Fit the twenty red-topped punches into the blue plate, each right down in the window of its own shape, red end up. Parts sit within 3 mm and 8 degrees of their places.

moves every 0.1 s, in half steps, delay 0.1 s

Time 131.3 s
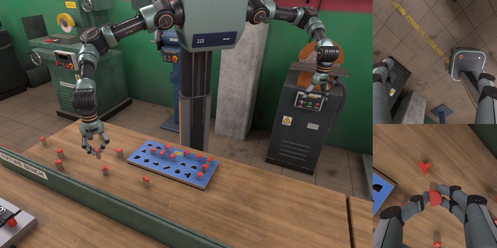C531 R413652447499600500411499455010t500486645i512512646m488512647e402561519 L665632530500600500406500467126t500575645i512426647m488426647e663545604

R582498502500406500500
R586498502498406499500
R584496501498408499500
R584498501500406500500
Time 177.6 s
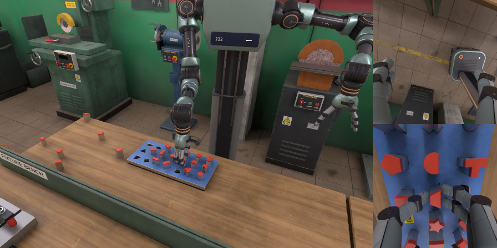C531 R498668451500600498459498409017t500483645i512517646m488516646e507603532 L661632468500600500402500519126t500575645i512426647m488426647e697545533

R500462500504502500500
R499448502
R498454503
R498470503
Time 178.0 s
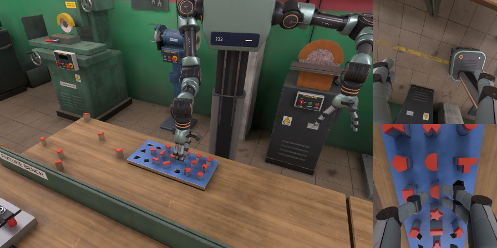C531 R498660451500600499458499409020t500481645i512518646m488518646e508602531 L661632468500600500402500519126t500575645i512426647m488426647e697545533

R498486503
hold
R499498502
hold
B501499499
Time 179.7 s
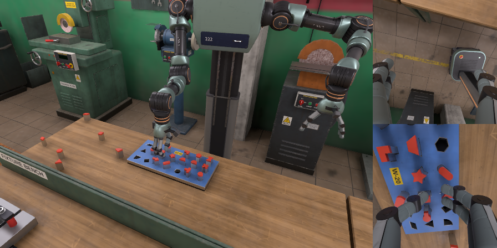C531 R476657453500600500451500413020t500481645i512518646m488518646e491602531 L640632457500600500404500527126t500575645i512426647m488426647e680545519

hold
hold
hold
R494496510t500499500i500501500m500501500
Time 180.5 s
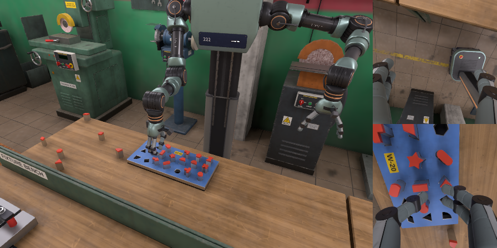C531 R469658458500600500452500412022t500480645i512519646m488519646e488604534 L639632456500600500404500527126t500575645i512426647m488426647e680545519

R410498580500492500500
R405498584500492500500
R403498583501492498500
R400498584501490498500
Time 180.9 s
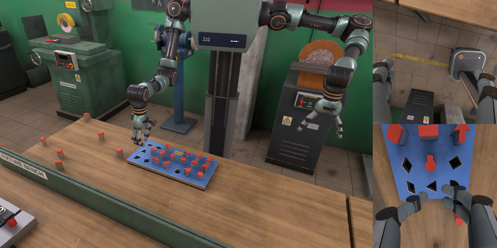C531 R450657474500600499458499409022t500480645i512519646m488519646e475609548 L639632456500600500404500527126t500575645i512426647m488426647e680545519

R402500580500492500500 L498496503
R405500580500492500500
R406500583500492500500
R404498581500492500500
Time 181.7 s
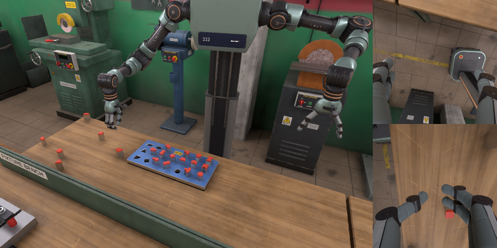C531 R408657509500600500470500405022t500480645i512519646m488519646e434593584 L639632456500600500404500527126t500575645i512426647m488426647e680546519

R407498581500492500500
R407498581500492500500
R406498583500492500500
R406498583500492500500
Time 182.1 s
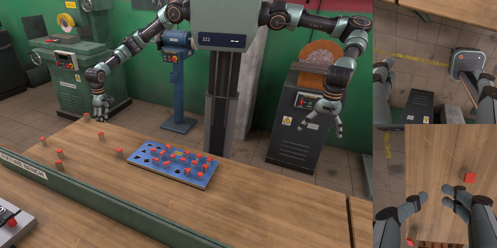C531 R391657523500600500475500403022t500480645i512519646m488519646e426581592 L639632457500600500404500527126t500575645i512426647m488426647e680546519

R406498583500492500500
R403498583500490500500
R407498581499490502500
R413500575501492503500
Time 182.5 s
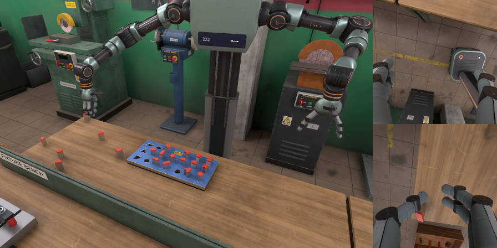C531 R371657540501600499481500402022t500480645i512519646m488519646e420570596 L638632457500600500404500527126t500575645i512426647m488426647e680546519

R421500569502494501500
R447506547500496500500
R471512527
R490510512502498501500
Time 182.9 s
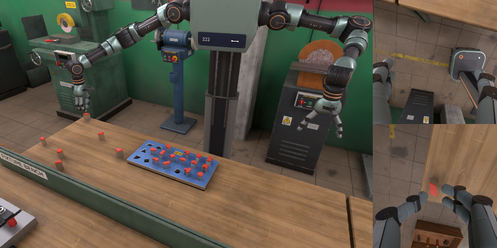C531 R357658552501600499485499401022t500480645i512519646m488519646e419570592 L638632457500600500404500527126t500575645i512426647m488426647e680546519

hold
hold
R502504501
R500510500
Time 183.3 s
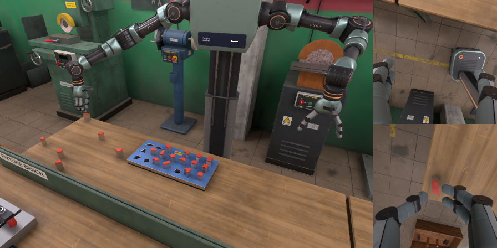C531 R356660553500600500486500401022t500480645i512519646m488519646e420572590 L638632457500600500404500527126t500575645i512426647m488426647e680546519

R498522499499498502500
R497528501
R499534502502498501500
R499532502t500503500i500497500m500496500
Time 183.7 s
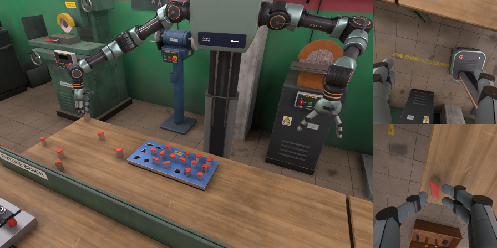C531 R355664552500600500487500401022t500480645i512519646m488519646e421575587 L638632457500600500404500527126t500575645i512426647m488426647e680546519

R502526501t500504500i500496500
R502516501m500496500
Rt500504500i500496500m500496500
Rt500504500i500496500m500496500
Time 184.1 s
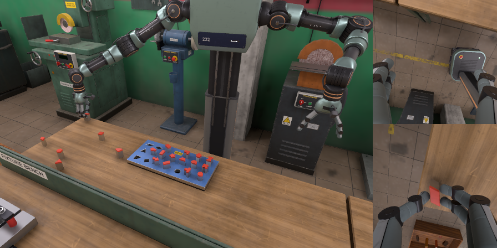C531 R355670552500600501487501401015t500484645i512515646m488515646e422578581 L638632456500600500404500527126t500575645i512426647m488426647e680546519

Rt500504500i500496500m500496500
Rt500499500i500501500m500499500
Rt500504499i500497499m500497499
Rt500508496i500494497m500494497
Rt500511495i500492497m500493497
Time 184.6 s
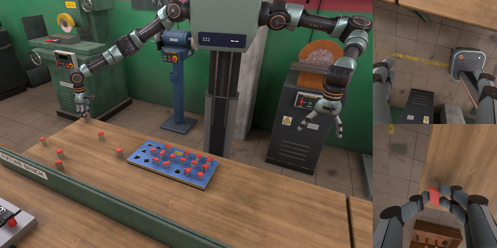C531 R355670552499600501487501401011t500485645i512514646m488513647e422578581 L638632457500600500404500527126t500575645i512426647m488426647e680546519

Rt500510496m500493497
Ri500492497m500492497
hold
R503496502
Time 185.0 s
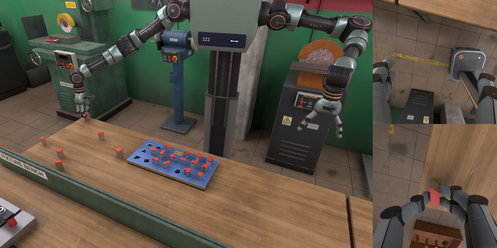C531 R355670552499600501487501401009t500486645i512513646m488513646e422578581 L638632457500600500404500527126t500575645i512426647m488426647e680546519

R504484500
R509468496
R524450484499502502500
R542440474497504501500
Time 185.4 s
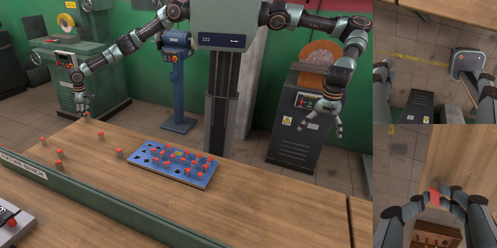C531 R356666551499600501487501401009t500486645i512513646m488513646e421575588 L638632456500600500404500527126t500575645i512426647m488426647e680546519

R555436468498506499500
R575444455498506499500
R595454439498508499500
R609474431498508499500
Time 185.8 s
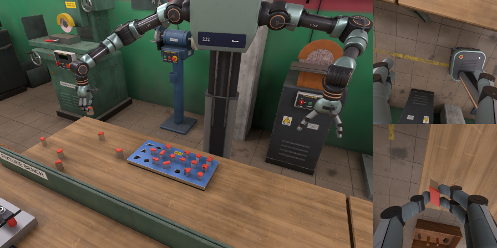C531 R369655543498600500483500401009t500486645i512513646m488513646e417561598 L638632457500600500404500527126t500575645i512426647m488426647e680546519

R611488428498510499500
R609496431498510499500
R609496431498510499500
R607498430498510499500
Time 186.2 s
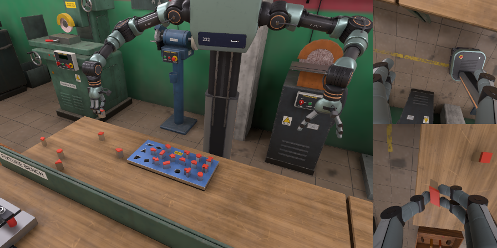C531 R391652529499600500476499403009t500486645i512513646m488513646e420568598 L639632456500600500404500527126t500575645i512426647m488426647e680546519

R607498430498510499500
R608498429498510499500
R607498430500508500500
R609498431500508500500
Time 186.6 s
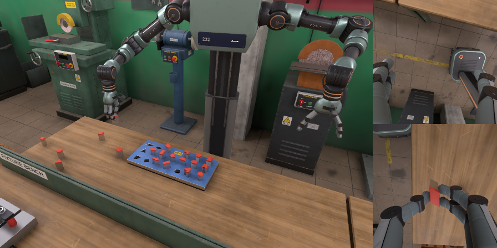C531 R414652514499600499469499405009t500486645i512513646m488513646e433590591 L638632457500600500404500527126t500575645i512426647m488426647e680546519

R609498431498510499500
R609498431497510501500
R609498431499510502500
R605498434500508500500
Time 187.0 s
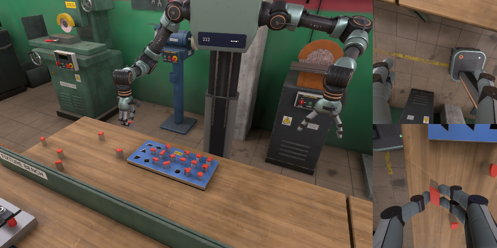C531 R433652501499600498464498407009t500486645i512513646m488513646e449604580 L639632456500600500404500527126t500575645i512426647m488426647e680546519

R602502434498508499500
R579518450500506500500
R555536466500504500500
R526538485
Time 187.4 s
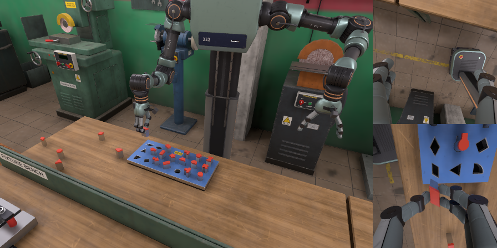C531 R455655487498600499459498409009t500486645i512513646m488513646e476613563 L639632456500600500404500527126t500575645i512426647m488426647e680546519

R507528497
R498514503
hold
hold
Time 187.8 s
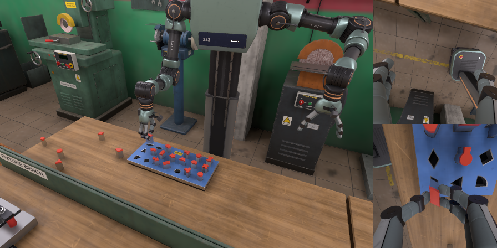C531 R457660486498600499458498409009t500486645i512513646m488513646e478613563 L639632456500600500404500527126t500575645i512426647m488426647e680546519

hold
hold
hold
R495498504
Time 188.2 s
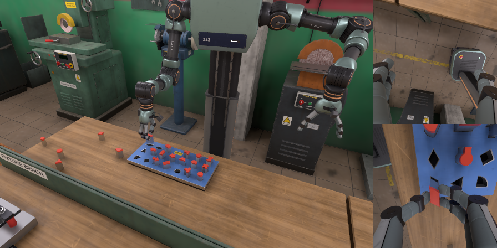C531 R457660486498600498458498409009t500486645i512513646m488513646e478613563 L639632456500600500404500527126t500575645i512426647m488426647e680546519

hold
hold
hold
R499504502
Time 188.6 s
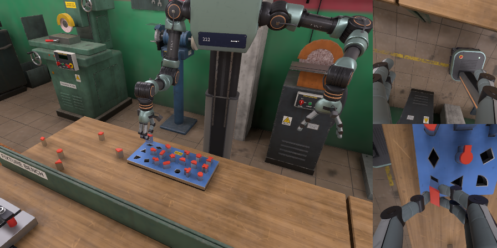C531 R456660486498600498458498409009t500486645i512513646m488513646e478613563 L639632456500600500404500527126t500575645i512426647m488426647e680546519

R499508502498502499500
R499512502
R499510502
R499510502
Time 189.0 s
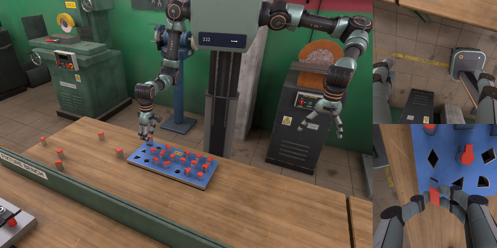C531 R456663486499600498457497410009t500486645i512513646m488513646e478613563 L639632456500600500404500527126t500575645i512426647m488426647e680546519

R499510502
R498510503
R498512503
R499514502
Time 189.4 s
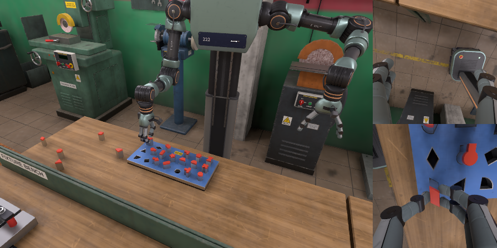C531 R456665486499600498457498410009t500486645i512513646m488513646e478614564 L639632456500600500404500527126t500575645i512426647m488426647e680546519

R499514502
R501510503
R499506502
R499504502
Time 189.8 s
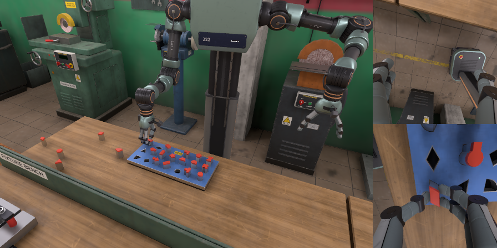C531 R456668486499600498457497410009t500486645i512513646m488513646e479614564 L639632456500600500404500527126t500575645i512426647m488426647e680546519

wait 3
Rt500507497i500494498m500494498
Rt500502499i500498499m500498499
R498500503t500499500i500501500m500501500
Rt500498500i500502500m500502500
Rt500498500i500503500m500503500
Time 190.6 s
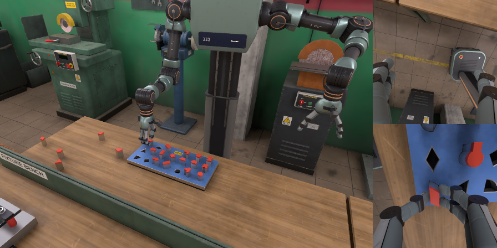C531 R456668486499600498458497410012t500485645i512514646m488514646e478614564 L639632456500600500404500527126t500575645i512426647m488426647e680546519

Ri500502500m500502500
R499496502i500501500
R501484503t500499500m500501500
R499470502t500495500i500504500m500505500
R492454505500502500500t500494500i500506500m500506500
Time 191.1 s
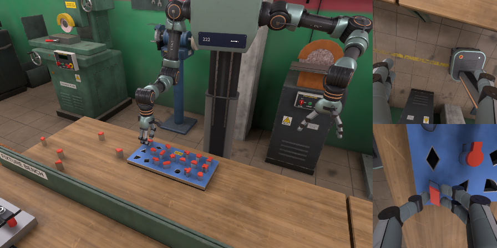C531 R456667486499600498457497410015t500483645i512516646m488516646e478614564 L639632456500600500404500527126t500575645i512426647m488426647e680546519

R480448509501506498500
R451460514501516498500
R420482523500526500500
R390496532500534500500
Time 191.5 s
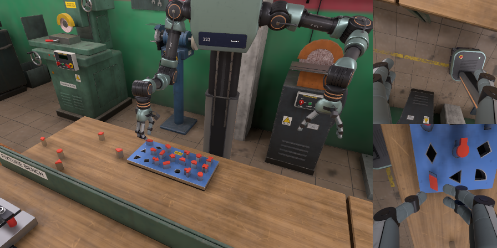C531 R450658487499600498451498413027t500478645i512521646m488521646e468612565 L639632456500600500404500527126t500575645i512426647m488426647e680546519

R378500537501538498500
R372498538501540498500
R370498539500542500500
R372498538500542500500
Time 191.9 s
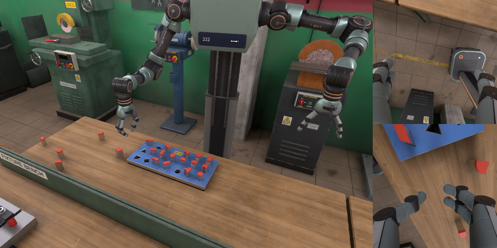C531 R428658494499600499432499427027t500477645i512522646m488522646e452606570 L638632456500600500404500527126t500575645i512426647m488426647e680546519

R375498537500542500500
R384498534500538500500
R404500529500532500500
R438506520500520500500
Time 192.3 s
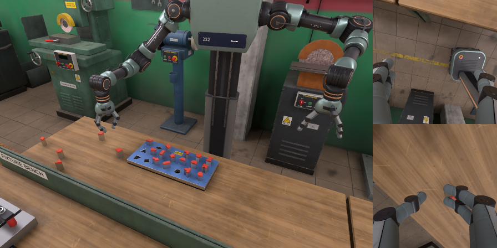C531 R400658501500600500412500452027t500477645i512522646m488522646e435594572 L639632456500600500404500527126t500575645i512426647m488426647e680546519

R466512512500510500500
R490510505500504500500
R498502503
hold
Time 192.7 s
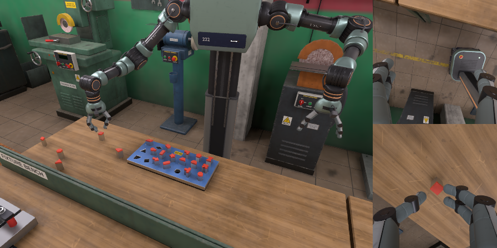C531 R393660503500600500409500459027t500477645i512522646m488522646e434593571 L638632456500600500404500527126t500575645i512426647m488426647e680546519

hold
hold
hold
R502506501
R502518501500498500500
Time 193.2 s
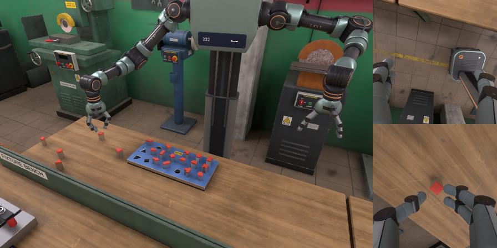C531 R393660503500600500409500459027t500477645i512522646m488522646e434593572 L638632456500600500404500527126t500575645i512426647m488426647e680546519

R502532501
R501542503t500503500i500497500m500496500
R501538503t500504500i500496500
R501526503m500496500
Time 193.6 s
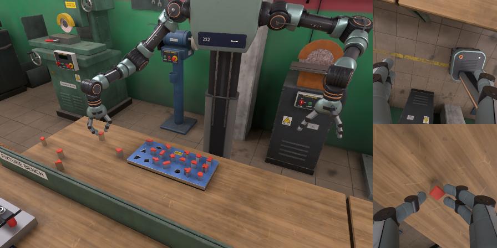C531 R394667503500600500409500459025t500479645i512521646m488520646e436595569 L639632456500600500404500527126t500575645i512426647m488426647e680546519

R501512503t500504500i500496500m500496500
Rt500504500i500496500m500496500
Rm500496500
Rt500501500i500499500m500499500
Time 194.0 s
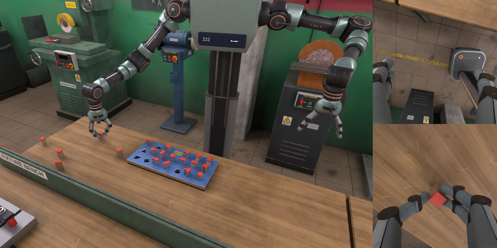C531 R394669503500600500409500459017t500483645i512517646m488517647e437595568 L638632456500600500404500527126t500575645i512426647m488426647e680546519

Rt500504498i500497499m500497498
Rt500508497i500494498m500494498
Rt500510496i500493497m500492497
Rt500510496i500493497
Ri500493498
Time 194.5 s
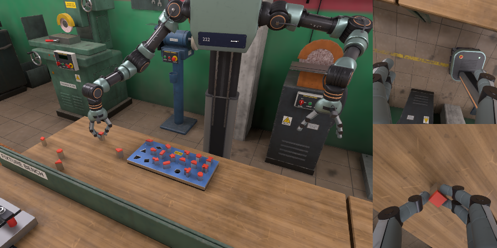C531 R394670503500600500409500459015t500484645i512516646m488516646e437595568 L639632456500600500404500527126t500575645i512426647m488426647e680546519

hold
R500496500
R504484498t500509497
R511468493500498500500
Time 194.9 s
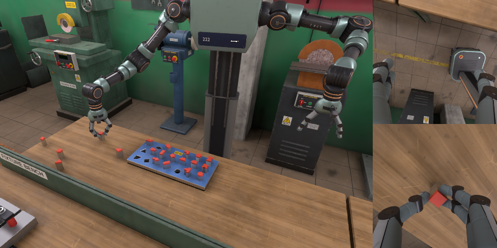C531 R394669503500600500409500459015t500484645i512516646m488516646e437595568 L639632456500600500404500527126t500575645i512426647m488426647e680546519

R535440477500492500500
R562422458500488500500
R587424441499484502500
R599444432500482500500
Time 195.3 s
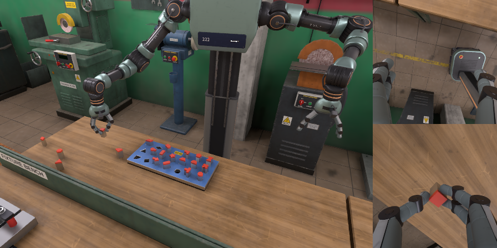C531 R400659499500600500411500454015t500484645i512516646m488516646e437595569 L638632456500600500404500527126t500575645i512426647m488426647e680546519

R604470428500480500500
R603488426500480500500
R601498429500480500500
R603498430500480500500
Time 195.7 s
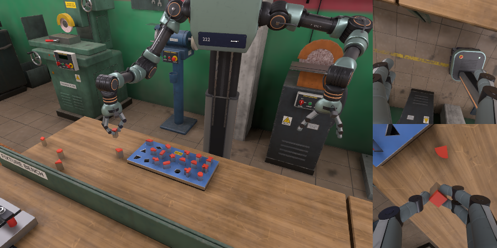C531 R421652484499600500418499443015t500484645i512516646m488516646e449602558 L639632456500600500404500527126t500575645i512426647m488426647e680546519

R602498432500482500500
R604498428500482500500
R601498429500480500500
R595502435497482501500
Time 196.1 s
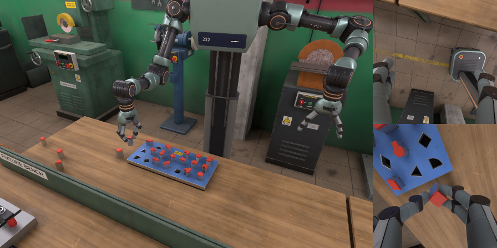C531 R442652469499600500427499432015t500484645i512516646m488516646e467605544 L639632456500600500404500527126t500575645i512426647m488426647e680546519

R573520451497486501500
R547536470500490500500
R519538488
R504526498
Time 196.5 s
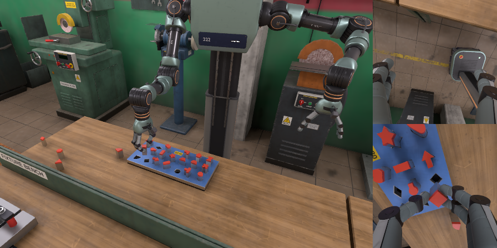C531 R459657457499600500435499424015t500484645i512516646m488516646e480603534 L639632456500600500404500527126t500575645i512426647m488426647e680546519

R498514503
hold
hold
hold
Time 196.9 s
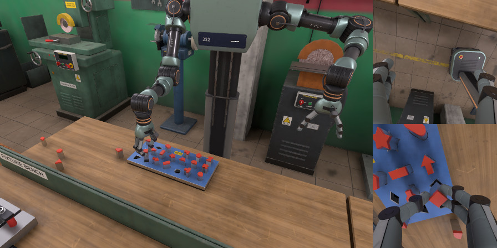C531 R458660457499600500435499424015t500484645i512516646m488516646e480603534 L638632456500600500404500527126t500575645i512426647m488426647e680546519

R498502503497500501500
R498506503496500500500
R497508505
R496508502497500498500
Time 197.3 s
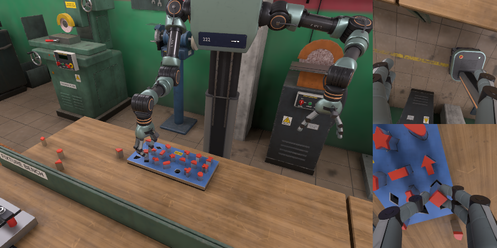C531 R459661457499600499435498424015t500484645i512516646m488516646e480604535 L639632456500600500404500527126t500575645i512426647m488426647e680546519

R498510503
R498510503
R501510503
R499512502
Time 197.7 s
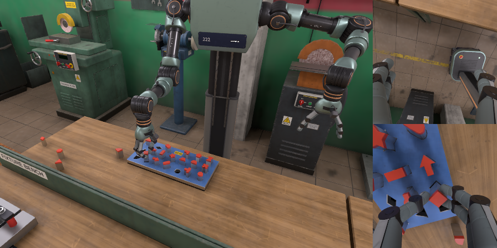C531 R458664457500600497435498424015t500484645i512516646m488516646e480604536 L639632456500600500404500527126t500575645i512426647m488426647e680546519

R499512502
R498512503
R498510503
R498508503
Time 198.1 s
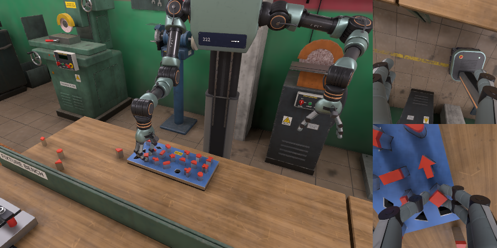C531 R458667457500600497435498424015t500484645i512516646m488516646e479604536 L639632456500600500404500527126t500575645i512426647m488426647e680546519

hold
Ri500492497
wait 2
Rt500504499i500496499m500496499
Rt500501500i500500501m500499500
Rt500498500i500502500m500502500
Rt500497500i500503500m500503500
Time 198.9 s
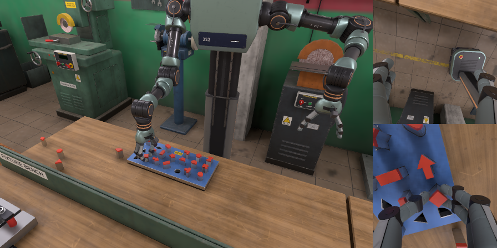C531 R458668457500600497435498424016t500483645i512517647m488516646e479604536 L639632456500600500404500527126t500575645i512426647m488426647e680546519

hold
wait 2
Rt500499500
R499490502i500501500m500501500
R499478502t500499500
